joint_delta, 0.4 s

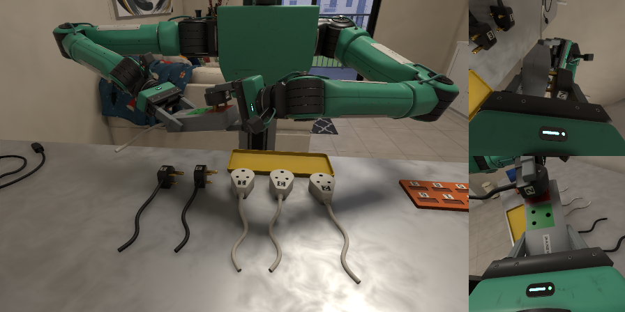R joints 98 87 -109 135 -63 22 -38, 461 -223 159, 42 80 -43, 88 -47 -1, 76. L joints 75 20 -77 92 -39 54 -159, 491 -148 198, -47 -84 -25, -12 -22 97, 79. Torso joints 546. Camera 1086 -104 409, -87 -1 -50, 0 100 -1

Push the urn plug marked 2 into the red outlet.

R499501500500505496493490 L492502503502490500500453 T501
